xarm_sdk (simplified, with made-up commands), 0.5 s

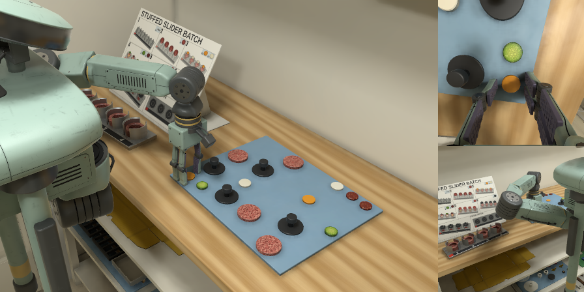R 532 40 26, 0 0 -100, -99 -11 0, 46. Base. Camera -61 -776 757, 54 64 -54, 77 -64 2
arm.set_servo_cartesian([531.8, 40.2, 26.3, -179.9, -0.1, -84.0])
arm.set_gripper_position(327)
base.move(0.0, 0.0, 0.0)

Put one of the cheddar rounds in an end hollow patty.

arm.set_servo_cartesian([531.9, 40.1, 26.5, -179.8, 0.0, -84.0])
arm.set_gripper_position(206)
